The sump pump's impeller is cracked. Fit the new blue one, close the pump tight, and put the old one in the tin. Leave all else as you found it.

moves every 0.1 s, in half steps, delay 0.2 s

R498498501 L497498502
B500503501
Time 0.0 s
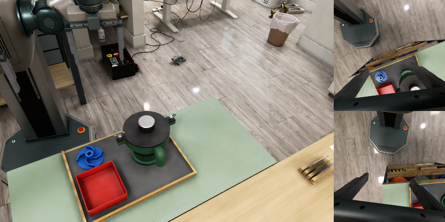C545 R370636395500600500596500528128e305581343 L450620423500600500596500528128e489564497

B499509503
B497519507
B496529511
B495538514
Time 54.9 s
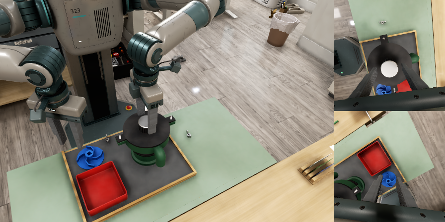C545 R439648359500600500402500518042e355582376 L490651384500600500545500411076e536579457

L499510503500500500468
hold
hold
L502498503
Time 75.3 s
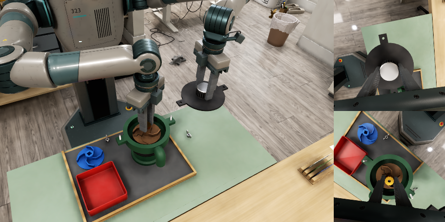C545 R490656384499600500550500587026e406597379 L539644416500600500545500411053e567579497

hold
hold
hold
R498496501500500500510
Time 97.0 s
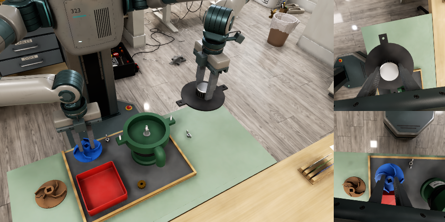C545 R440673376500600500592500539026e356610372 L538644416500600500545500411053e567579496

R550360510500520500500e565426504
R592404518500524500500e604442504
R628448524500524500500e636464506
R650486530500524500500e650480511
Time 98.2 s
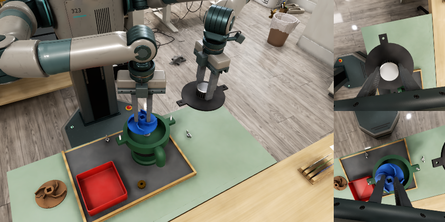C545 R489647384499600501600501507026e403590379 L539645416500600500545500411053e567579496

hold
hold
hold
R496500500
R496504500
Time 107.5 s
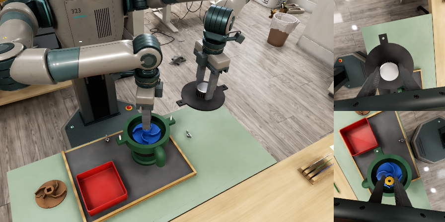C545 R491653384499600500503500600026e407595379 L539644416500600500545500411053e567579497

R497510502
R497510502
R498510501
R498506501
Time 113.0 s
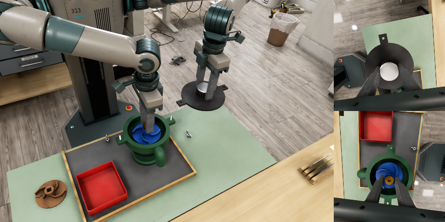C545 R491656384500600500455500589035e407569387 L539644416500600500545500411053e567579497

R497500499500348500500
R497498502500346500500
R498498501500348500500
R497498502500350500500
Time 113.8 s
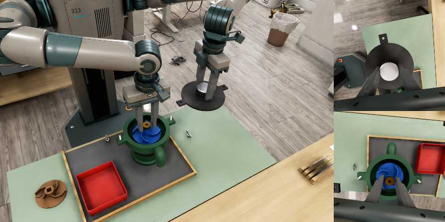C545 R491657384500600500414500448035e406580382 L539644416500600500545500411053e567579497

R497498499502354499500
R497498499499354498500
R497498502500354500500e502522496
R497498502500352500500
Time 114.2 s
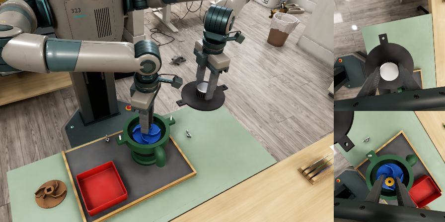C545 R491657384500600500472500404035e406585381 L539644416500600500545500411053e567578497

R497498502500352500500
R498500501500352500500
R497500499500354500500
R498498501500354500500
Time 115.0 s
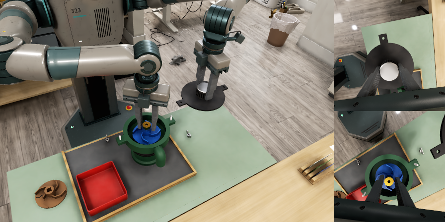C545 R491657384500600500600500492035e406591379 L539644416500600500545500411053e567579497

R498498501
hold
R500498500500514500500
R500498500500556500500
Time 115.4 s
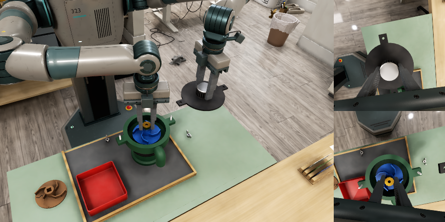C545 R491657384500600500599500513026e406591379 L538644416500600500545500411053e567579497

R498498501500602500500
R498498501500632500500
R498498501500644500500
R498498501500648500500
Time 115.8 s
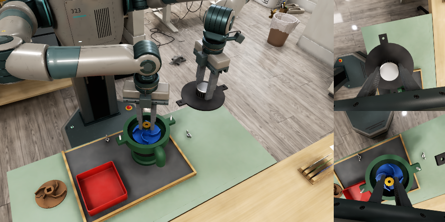C545 R491657384500600500599500489026e406591380 L538644416500600500545500411053e567579496

R498498501500648500500
R498498501500648500500e503480505
R498498501500648500500
R498498501500648500500
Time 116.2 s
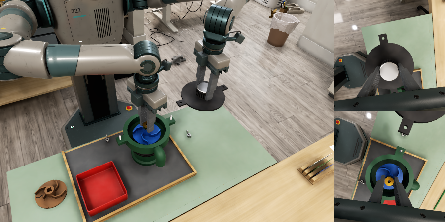C545 R491657384500600500559500419026e405588380 L539644416500600500545500411053e567579496

R498498501500646500500
R498498501500646500500
R498498501500648500500
R497498502500648500500e509474511
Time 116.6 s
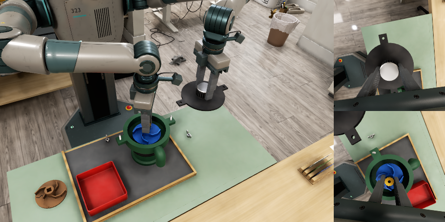C545 R491657384500600500488500401026e405585381 L539644416500600500545500411053e567578496

R498498504500648500500
R498498504500648500500
R498498504500648500500
R499498503500648500500
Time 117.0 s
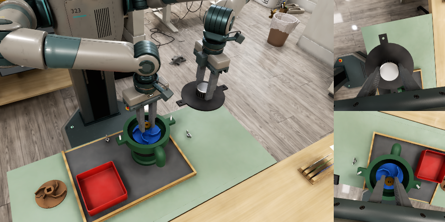C545 R491657384500600500418500443026e405580382 L538645416500600500545500411053e567579496

R499498503500650500500
R499498503500652500500
R499498503500654500500
R499498503500632500500
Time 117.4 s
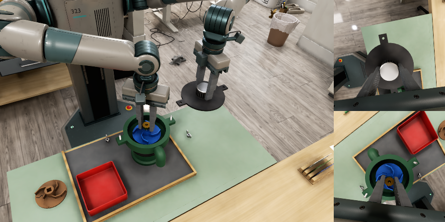C545 R491657384500600500406500534026e406575384 L538644416500600500545500411053e567579496

R499498503500586500500
hold
hold
hold
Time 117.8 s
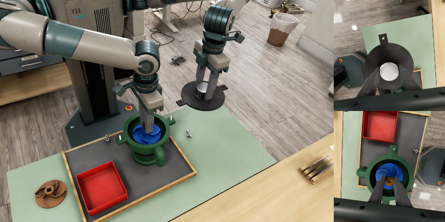C545 R490657384500600500451500587026e407571386 L538644416500600500545500411053e567579496

hold
R499498503500500500510
R499498503500500500509
hold
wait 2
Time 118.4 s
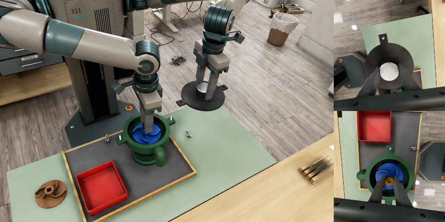C545 R490657384500600499461501592026e407570387 L538644416500600500545500411053e567579497

hold
R498498501500494500500
R497498499500454500500e504512495
R497498499500406500500
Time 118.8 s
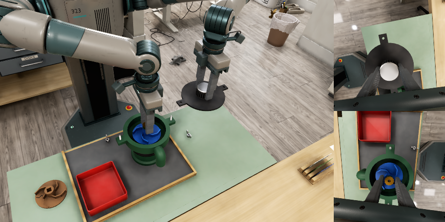C545 R491657384500600499461500592035e408570387 L539644416500600500545500411053e567579497

R496498500500370500500
R497498502502354499500
R497498502500350500500
R498498501500350500500
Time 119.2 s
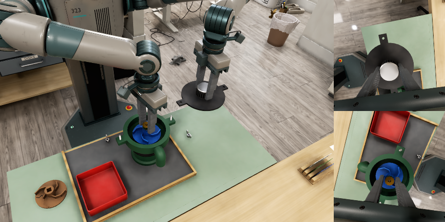C545 R491657384500600499427500569035e407573385 L539644416500600500545500411053e567578497

R498498501500352500500
R498498501500352500500
R497498499500352500500e500526493
R496498500500352500500
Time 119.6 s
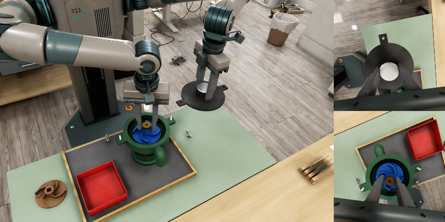C545 R491657384500600500401500490035e406578383 L539644416500600500545500411053e567579496

R497498502500352500500
R497498502502354499500
R498498501502354499500
R497498499500354500500
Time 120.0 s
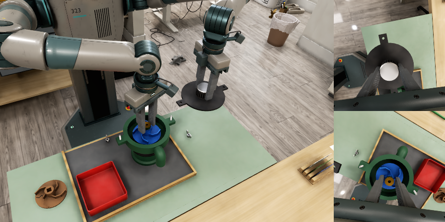C545 R491657384500600500434500425035e406582382 L539644416500600500545500411053e567579497

R498498501500352500500
R497498502500352500500
R497498502500352500500e503516498
R497498502500354500500
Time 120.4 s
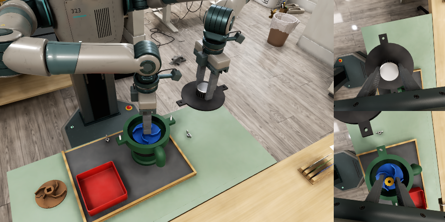C545 R491657384500600500511500401035e406587380 L539644416500600500545500411053e567579497

R498496501500354500500
R498498501502354499500
R498498501502364499500
R496500500500404500500
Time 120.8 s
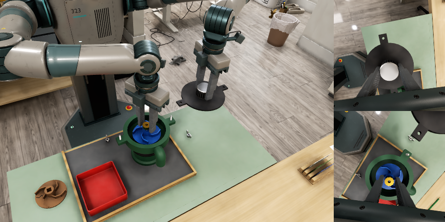C545 R491657384500600500587500452035e406589380 L539644416500600500545500411053e567579497

R496498500500448500482
hold
hold
hold
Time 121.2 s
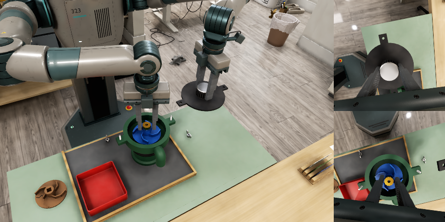C545 R491657384500600500600500509034e406592379 L539644416500600500545500411053e567579497

R498498501500510500500
R498498501500552500500
R498498501500596500500
R498498501500630500500
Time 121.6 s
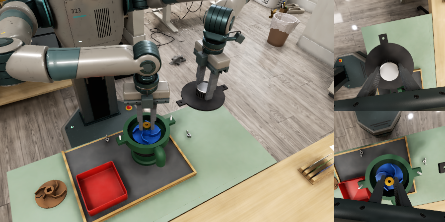C545 R491657384500600500599500512026e406592379 L539644416500600500545500411053e567579497

R498498501500642500500e505484504
R498498501500646500500
R498498501500646500500
R498498501500648500500
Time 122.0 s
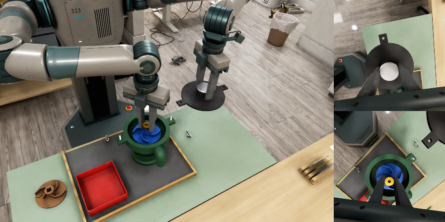C545 R491657384500600501592500461026e405590380 L539644416500600500545500411053e567579497

R498498501500648500500
R498498501500648500500e507478508
R498498501500646500500
R498498501500646500500
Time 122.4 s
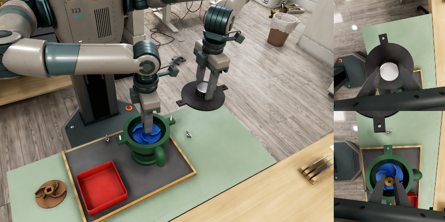C545 R491657384500600500522500402026e405587380 L539644416500600500545500411053e567579496

R498498501500648500500
R498498501500648500500
R499498503500648500500
R499498503500648500500e512474512
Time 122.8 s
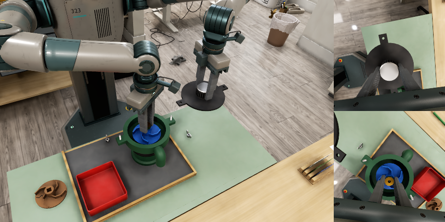C545 R491657384500600500442500419026e405583381 L538644416500600500545500411053e567579496

R499498503500648500500
R499498503500648500500
R499498503500650500500
R499498503500652500500
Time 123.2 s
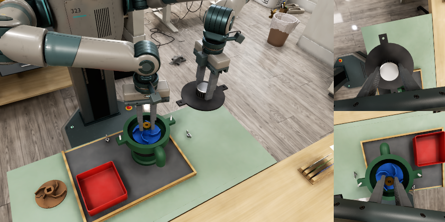C545 R491657384500600500402500479026e406578383 L538644416500600500545500411053e567579496

R499498503500654500500
R499498503500636500500
R499498503500590500500
hold
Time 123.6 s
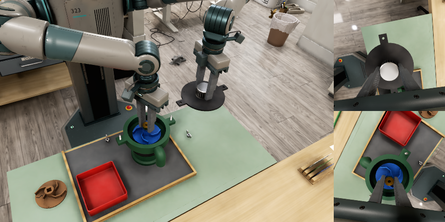C545 R491657384500600500421500561026e407573385 L538644416500600500545500411053e567579496

R499498503500516500500
hold
hold
hold
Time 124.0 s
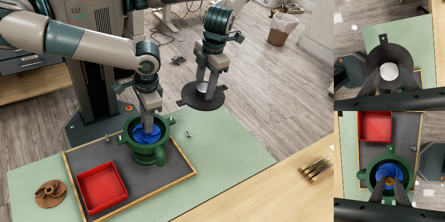C545 R491657384500600500460500592026e407571386 L538644416500600500545500411053e567579496

R498498501500500500500
hold
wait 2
R498498501500498500510
R498498501500498500509
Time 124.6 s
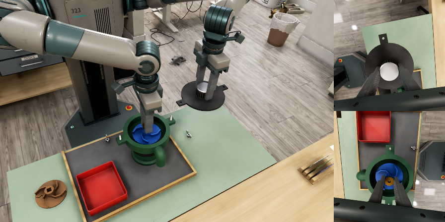C545 R491657384500600500462500592026e407571386 L539644416500600500545500411053e567579497

hold
R497498502500468500500e499524491
R497498502500422500500
R498498501500380500500
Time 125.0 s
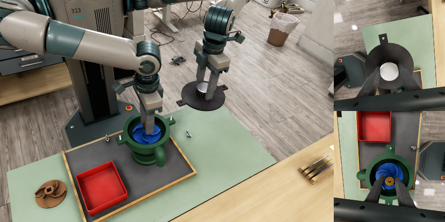C545 R491657384500600500461500592036e408571386 L539644416500600500545500411053e567579497

R498498501500358500500
R498498501500350500500
R497498502500348500500
R497498502502348499500
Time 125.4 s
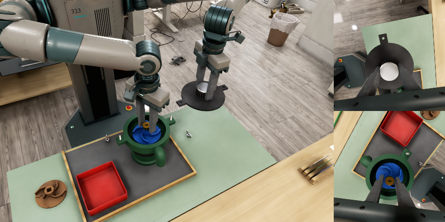C545 R491657384499600500413500549035e407576384 L539644416500600500545500411053e567579497

R497498499502348499500
R497498499502350499500
R498498501499350498500
R497498502499348498500e503524494
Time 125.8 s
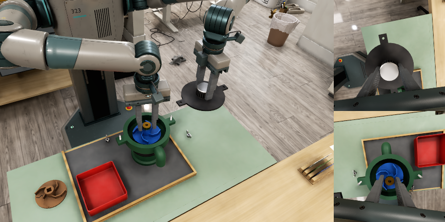C545 R491657384500600500406500465035e406582382 L539644416500600500545500411053e567579497

R497496502499348498500
R497498502500348500500
R498498501500348500500
R498498501500350500500
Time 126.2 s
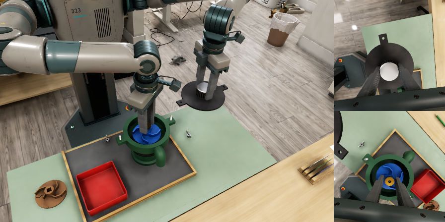C545 R491657384500600500466500406035e405585381 L539644416500600500545500411053e567579497

R498498501500352500500
R496498500500354500500
R496498500500356500500e506516499
R496498500500356500500
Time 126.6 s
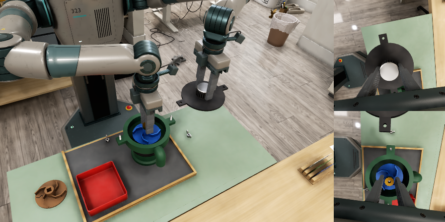C545 R491657384500600500549500413035e405589380 L539644416500600500545500411053e567579497

R498498501500356500500
R498496501500356500500
R498498501500356500500
R497498502500370500500
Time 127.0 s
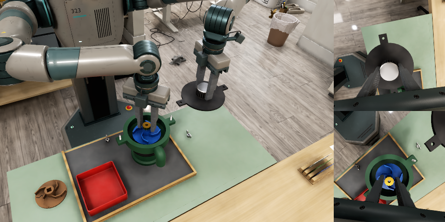C545 R491657384500600500597500478035e405592379 L539644416500600500545500411053e567579497

R497498502500410500500
R497498502500454500482
hold
R498498501500496500500
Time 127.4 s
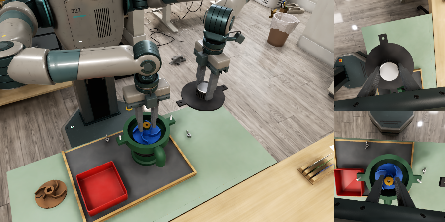C545 R491657384500600500592500540035e406594379 L539644416500600500545500411053e567579497

hold
R498498501500514500500
R498498501500554500500
R498498501500596500500e502486503
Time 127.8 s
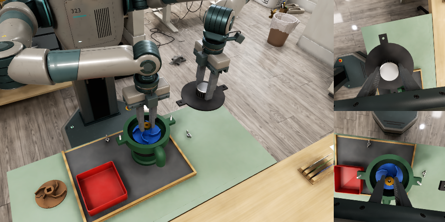C545 R491657384500600500589500546026e406594379 L538644416500600500545500411053e567579496

R498498501500626500500
R498498501500636500500
R498498501500640500500
R498498501500640500500
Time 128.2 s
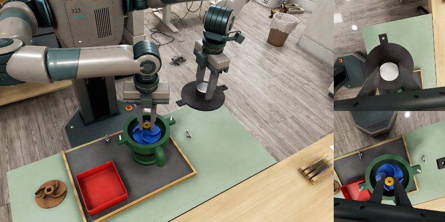C545 R491657384500600500600500495026e406592379 L538644416500600500545500411053e567579496

R498498501500642500500
R498498501500642500500
R498498501500642500500
R498498501500642500500
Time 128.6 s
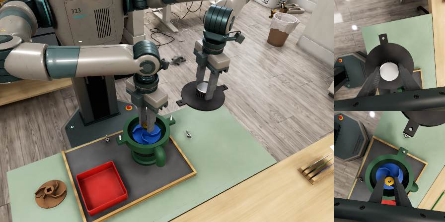C545 R491657384500600501573500432026e405590380 L539644416500600500545500411053e567579496

R498498501500642500500
R498498501500642500500e509480507
R498498501500640500500
R498498501500640500500
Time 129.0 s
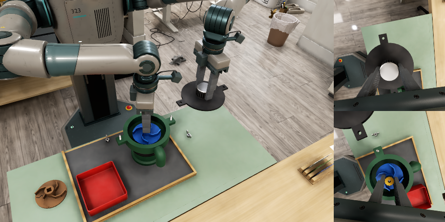C545 R491657384500600500490500400026e405588380 L538644416500600500545500411053e567579496

R498498501500640500500
R498498501500642500500
R499498503500642500500
R499498503500642500500e509474511
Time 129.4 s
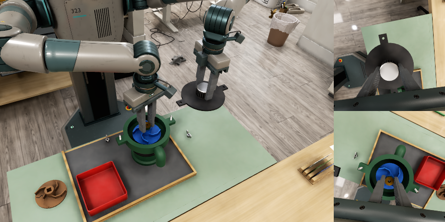C545 R491657384500600500421500438026e405584381 L538644416500600500545500411053e567579496

R499498503500642500500
R499498503500634500500
R499498503500612500500
R499498503500588500500
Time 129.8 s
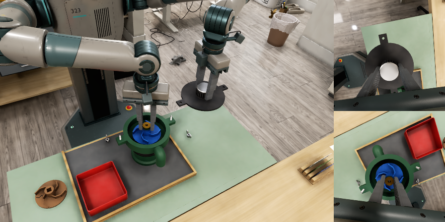C545 R491657384500600500400500505026e406580382 L538644416500600500545500411053e567579496

R498498501500568500500
R498498501500554500500
R498498501500540500500
R498498501500530500500
